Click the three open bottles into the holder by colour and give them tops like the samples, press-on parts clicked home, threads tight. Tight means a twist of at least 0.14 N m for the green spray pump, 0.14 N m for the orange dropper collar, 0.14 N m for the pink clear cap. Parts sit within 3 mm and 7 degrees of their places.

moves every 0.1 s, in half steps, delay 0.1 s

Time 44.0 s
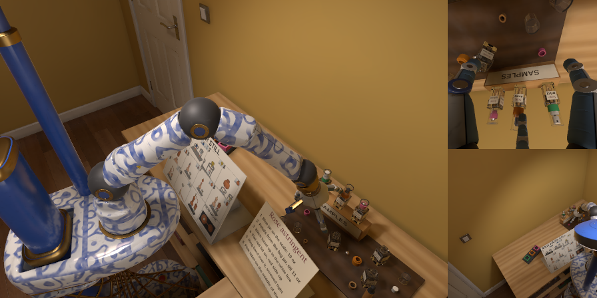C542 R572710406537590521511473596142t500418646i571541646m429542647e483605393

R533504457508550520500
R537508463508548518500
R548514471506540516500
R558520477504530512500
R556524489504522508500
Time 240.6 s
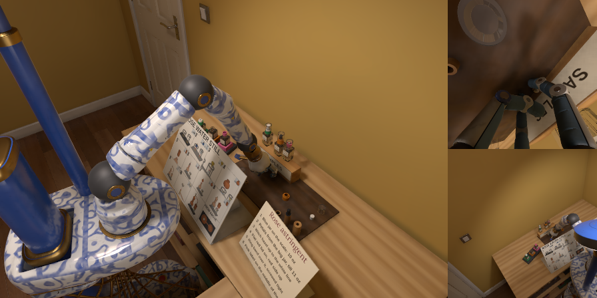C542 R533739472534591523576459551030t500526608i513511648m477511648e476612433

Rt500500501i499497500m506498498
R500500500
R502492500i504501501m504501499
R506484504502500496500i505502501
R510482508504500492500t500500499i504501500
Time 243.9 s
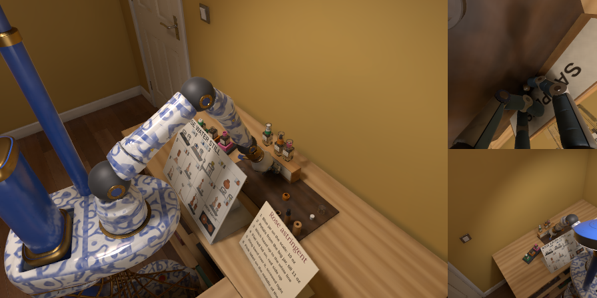C542 R538739476542586528571449548024t500526609i516509648m486508647e476615434

Ri497498500m503498500
Ri497497500m504498499
Rt500500501m504498499
Ri496497499m504498499
hold
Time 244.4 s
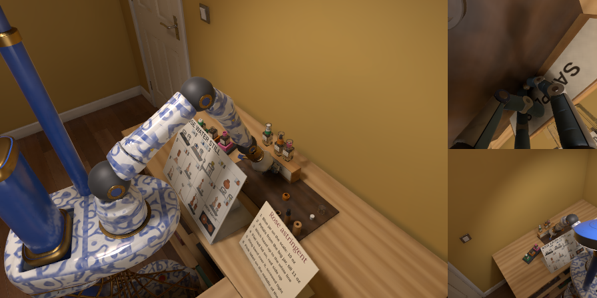C542 R538738476542586528571449548021t500526609i515508649m489506647e476615434

Rm504499500
Rt500500499m505499499
Rm506499499
Rm506499497
Rt500500501m506500498
Rm504501498
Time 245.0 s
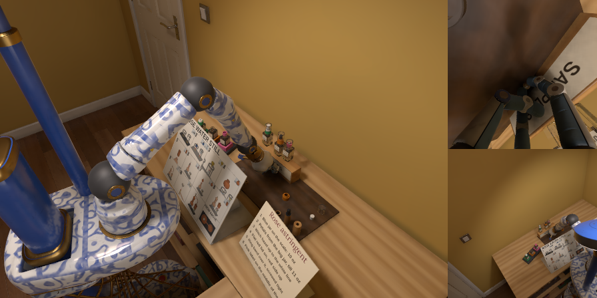C542 R538738476543586528571449548020t500526608i516508650m491505647e476615434

Ri497498499m503502499
Rm502503499
Rt500500499m502503499
Rm501502499
Ri497498499m502499498
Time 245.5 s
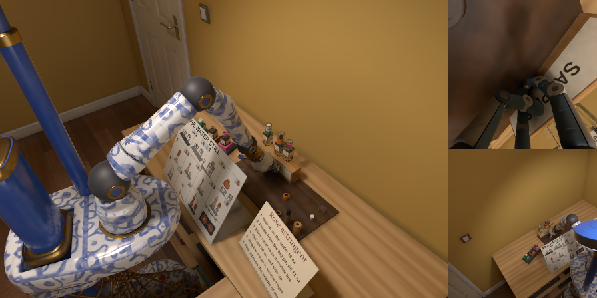C542 R538738476543586528571449548021t500526609i516508650m490507647e476615434

Rm503497498
Rt500500501m505495497
Rm504495498
hold
Rt500500499m503498500
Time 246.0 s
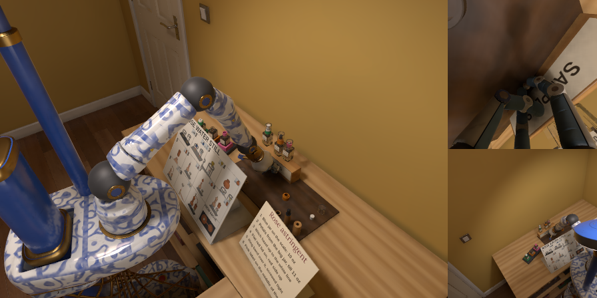C542 R538738476543586528571449548019t500526610i515508650m491503646e476615434

Rm503501500
Ri497498499m503504501
Rt500500501m502506501
R502504502m500506501
Rm500506501
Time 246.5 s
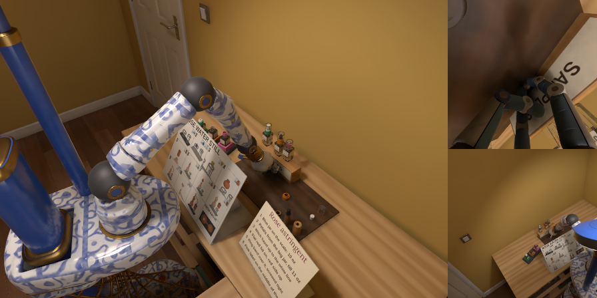C542 R538738476543586528571449548020t500526609i516508650m492505647e476615434

R504504504t500500498m500504500
Rt500500498m501503499
R502504502m501501499
R500502500m503499498
R500500500t500500501m505497498
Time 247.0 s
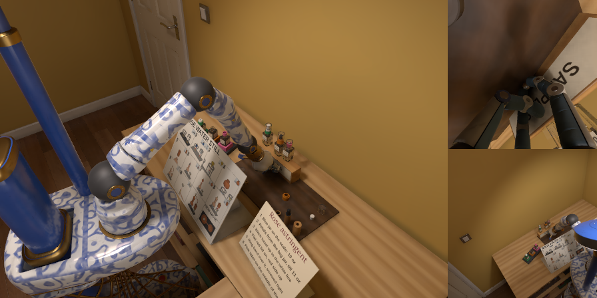C542 R539738476542586528571449548021t500526608i515508649m489507647e476615434

R500496498t500500502m505496498
R498492498i498499499m504496498
R498488498m504496498
R496488498m503498499
R496490498t500500499m501500500
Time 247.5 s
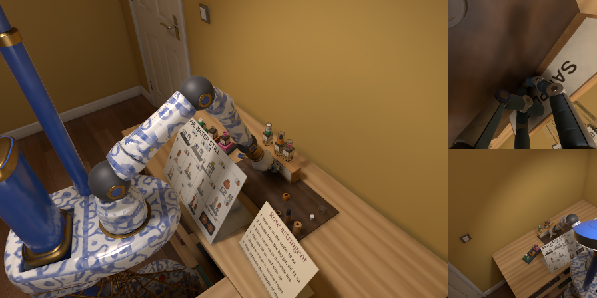C542 R538737476542586528571449548016t500526610i514507649m493503645e475613434

R498492498m498502501
hold
R500498500t500500499m498502501
Rt500499499
Rt500499500
Rt500499499
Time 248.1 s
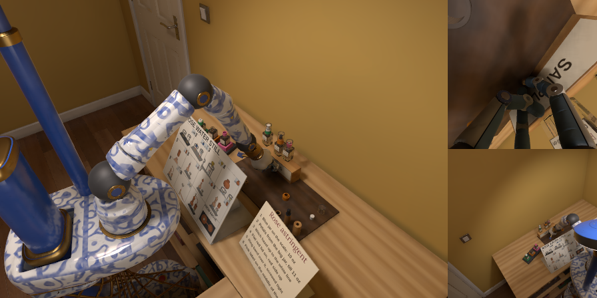C542 R538735476542586528571449548017t500525607i513507649m492505646e475612434

hold
Rt500500498
Rt500500497
Rt500501498
hold
Rt500500501
R498496498500500502500t500489521i497499498m497501500
R494484496496500506500t500464538i502502498m493504500
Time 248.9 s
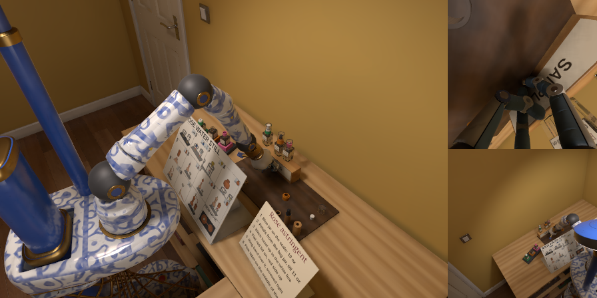C542 R538735475542586528572449548016t500524610i513506648m492505646e475612433

R492470494492500510500t500456536i507505498m488507500
R490462494492500512500t500460521i512508499m486508500
R490462490492502512500t500476507i510506500
R496454484494504512500
R502444476494508512500
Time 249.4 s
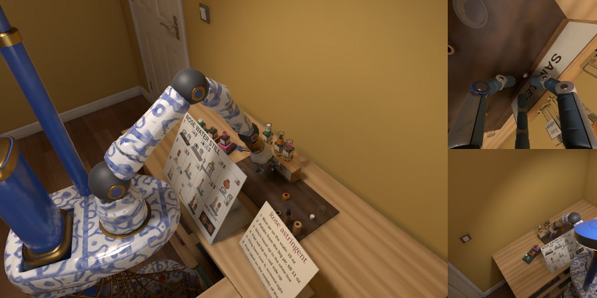C542 R535726473534591522577460550036t500474647i523513646m477513646e471605430

R509442452496514510500t500498500
R513446430496518508500
R515456414498520504500
R514464408498520502500
R514472406500520500500
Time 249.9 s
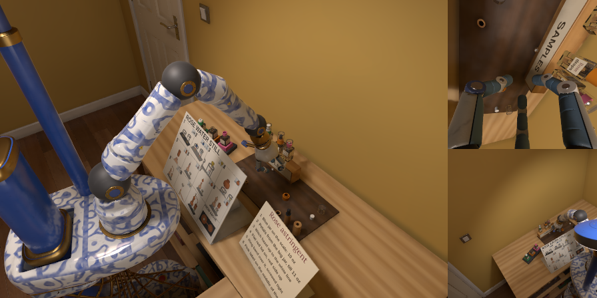C542 R538713455531594515585465539039t500473646i524514646m476514646e468595420

R516476404500520500500
R516482402500520500500
R516486402500520502500
R516490402498520508500
R518494402496520516500
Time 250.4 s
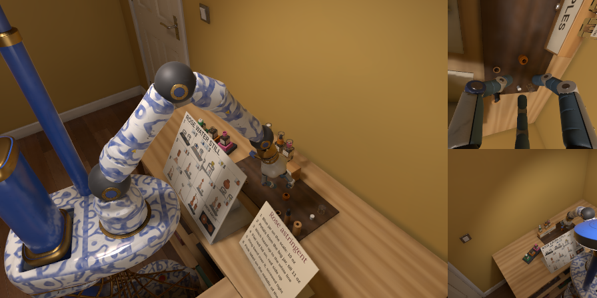C542 R542709429532594510592467522039t500473646i524514646m476514646e467591408

R520502408493520532500
R519510420491520544500
R513524446491516542500
R508532472493510530500
R502524490494506516500
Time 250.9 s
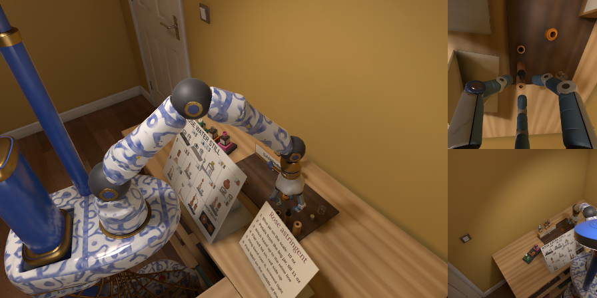C542 R546713412502600500600498509039t500473646i524514646m476514646e479601404

hold
R498502500500500500500
hold
R500500500
hold
hold
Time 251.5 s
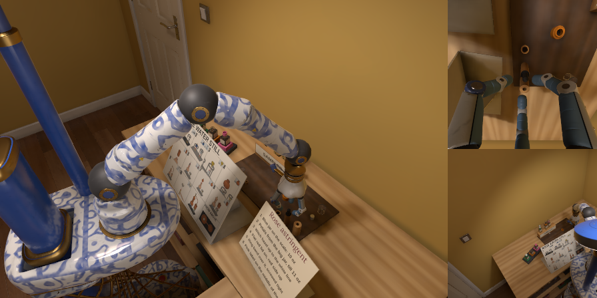C542 R546714411500600500600500508039t500473646i524514646m476514646e480603405

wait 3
R504500506
R506500510
R504500508
hold
hold
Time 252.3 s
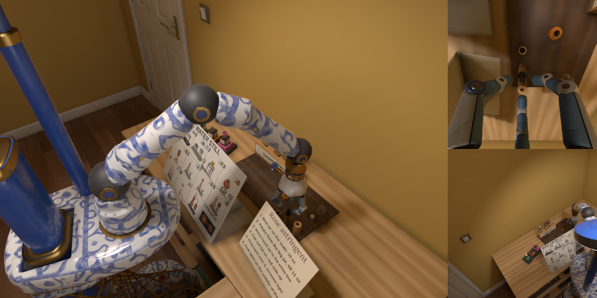C542 R546714413500600500600500508039t500473646i524514646m476514646e480604405

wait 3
R500514500t500505500i496498500m504498500
R500528502502500500500
R500530502t500505500i496498500
R500524500t500505500i496498500m504498500
R500516498t500505500i496498500m504498500
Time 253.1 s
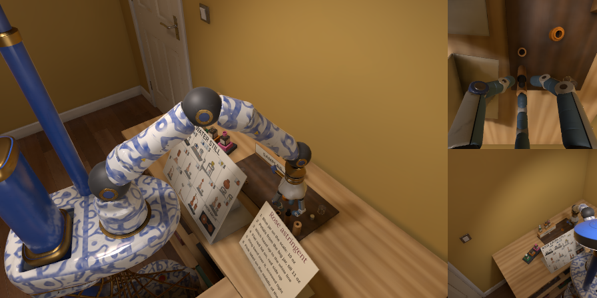C542 R546719413500600500600500508030t500478646i520512646m479512646e482606405

R502510498t500505500i496498500
R500506500t500505500i496497500m504498500
Rt500505500i496497500m504498500
Rt500505500i496497500m504498500
Rt500505500i496498500m504498500
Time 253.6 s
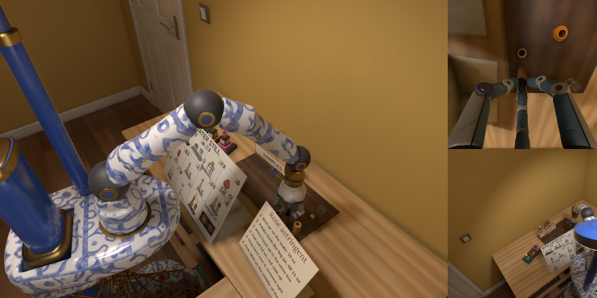C542 R546721413500600500600500508016t500486647i515508647m485509646e483607405

Rt500505500i495498500m504498500
Rt500505500i495498500m504497500
Rt500499500i495497500m499500500
Rt500503498i497498498m503498498
Rt500507496i494496495m508495495
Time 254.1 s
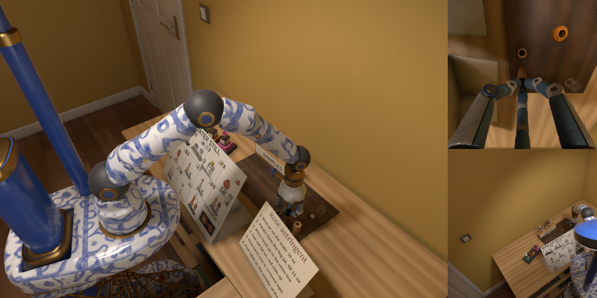C542 R546721413500600500600500508010t500488647i510506648m487508647e483607405

Rt500508496i494496495m509495495
hold
hold
R500472500i493497496
R500444500m508494496
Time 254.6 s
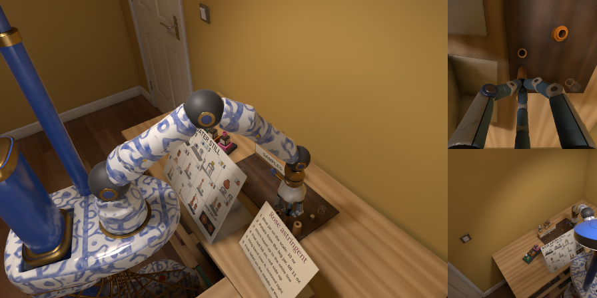C542 R546721413500600500600500508008t500490646i510505646m488508646e482606405

R498420502500498498500
R496412508500494496500i492496496
R491422536502488488500t500507497m509494495
R485442566504482484500t500508496m510493494
R481464586504480486500i491495495m511493494
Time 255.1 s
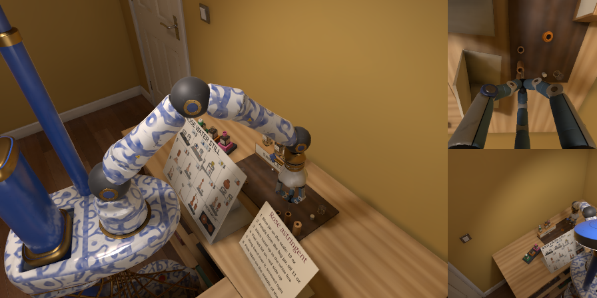C542 R545702418506600502599494514007t500490646i510506646m488507646e472594406

R480480594502480492500t500508496i490495495
R480492596500480496500
R480498598500482498500
R480502598500482500500
R482508598500482500500
